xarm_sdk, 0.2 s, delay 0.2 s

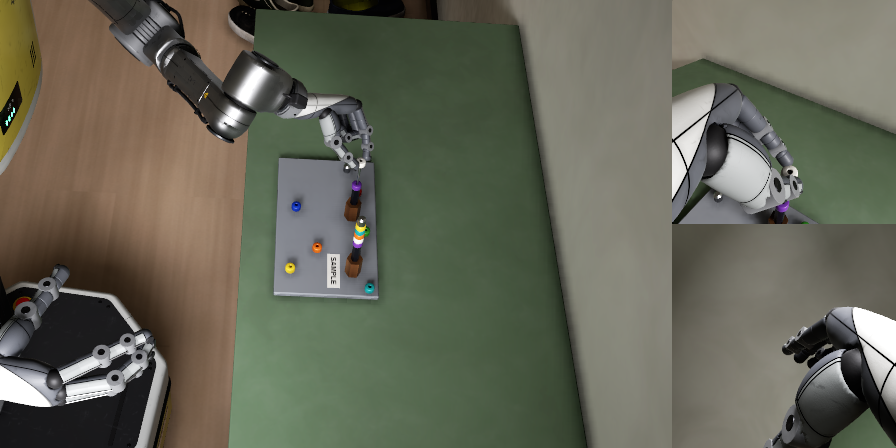R 362 -419 558, 54 84 7, 84 -54 -4, 104, tips 9 -10 133, 25 112 135, 7 113 135, -11 113 131. L 614 161 170, 51 -40 -76, -62 -78 0, 3, tips 16 -37 134, 17 -65 135, 7 -48 71, -11 -46 63. Base. Camera 586 -930 1444, 0 60 -80, 99 11 9
right.set_servo_cartesian([361.5, -418.6, 557.8, -27.9, -85.2, -95.1])
right.set_gripper_position(850)
right.move_thumb(8.8, -10.0, 133.1)
right.move_index(24.9, 112.2, 134.9)
right.move_middle(6.5, 112.7, 135.3)
right.move_ring(-11.4, 113.1, 131.3)
left.set_servo_cartesian([613.6, 160.6, 169.6, -179.7, -40.8, -38.5])
left.set_gripper_position(26)
left.move_thumb(16.3, -37.0, 134.5)
left.move_index(17.3, -64.9, 135.1)
left.move_middle(6.9, -47.8, 71.1)
left.move_ring(-10.7, -45.6, 63.2)
base.move(0.0, 0.0, 0.0)

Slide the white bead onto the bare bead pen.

right.set_servo_cartesian([361.5, -418.6, 557.8, -27.1, -85.3, -95.9])
left.set_servo_cartesian([613.3, 160.5, 146.2, -179.7, -40.8, -38.5])
left.set_gripper_position(0)
left.move_thumb(16.3, -43.1, 132.6)
left.move_index(17.8, -59.9, 134.1)
left.move_middle(6.9, -47.8, 71.3)
left.move_ring(-10.6, -45.6, 62.4)
base.move(0.1, -0.2, 0.0)
